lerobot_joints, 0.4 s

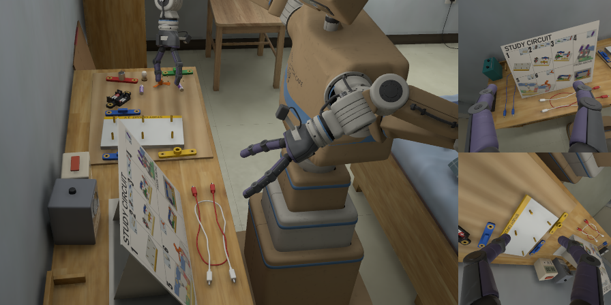R joints 113 44 -100 94 -70 27 25, 443 -222 163, 6 42 -91, -53 78 33, 82, tips 0 -50 146, 0 49 147. L joints 68 128 -28 144 -50 13 -146, 324 444 327, 81 -4 -58, -14 -98 -13, 126, tips 0 75 146, 0 -74 147. Torso joints 398. Base. Camera 528 1270 1016, -15 -78 -60, -99 15 5
{"right_j1.pos": 112.9, "right_j2.pos": 44.1, "right_j3.pos": -99.6, "right_j4.pos": 94.4, "right_j5.pos": -70.1, "right_j6.pos": 26.7, "right_j7.pos": 25.5, "right_grip.pos": 65, "right_thumb_x.pos": 0.0, "right_thumb_y.pos": -49.6, "right_thumb_z.pos": 145.9, "right_index_x.pos": 0.0, "right_index_y.pos": 48.5, "right_index_z.pos": 146.9, "left_j1.pos": 68.1, "left_j2.pos": 128.2, "left_j3.pos": -28.1, "left_j4.pos": 144.0, "left_j5.pos": -49.7, "left_j6.pos": 12.9, "left_j7.pos": -145.6, "left_grip.pos": 100, "left_thumb_x.pos": 0.0, "left_thumb_y.pos": 74.6, "left_thumb_z.pos": 146.0, "left_index_x.pos": 0.0, "left_index_y.pos": -74.1, "left_index_z.pos": 146.5, "t1.pos": 397.7, "forward.pos": 0.0, "left.pos": 0.0, "turn_left.pos": 0.0}

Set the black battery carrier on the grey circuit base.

{"right_j1.pos": 115.7, "right_j2.pos": 37.7, "right_j3.pos": -109.3, "right_j4.pos": 91.0, "right_j5.pos": -68.9, "right_j6.pos": 15.5, "right_j7.pos": -11.4, "right_grip.pos": 65, "right_thumb_x.pos": 0.0, "right_thumb_y.pos": -50.1, "right_thumb_z.pos": 146.0, "right_index_x.pos": 0.0, "right_index_y.pos": 48.9, "right_index_z.pos": 146.9, "left_j1.pos": 68.1, "left_j2.pos": 128.3, "left_j3.pos": -28.1, "left_j4.pos": 144.0, "left_j5.pos": -49.7, "left_j6.pos": 13.0, "left_j7.pos": -145.6, "left_grip.pos": 100, "left_thumb_x.pos": 0.0, "left_thumb_y.pos": 74.6, "left_thumb_z.pos": 146.0, "left_index_x.pos": 0.0, "left_index_y.pos": -74.1, "left_index_z.pos": 146.5, "t1.pos": 397.7, "forward.pos": 0.0, "left.pos": 0.0, "turn_left.pos": 0.0}
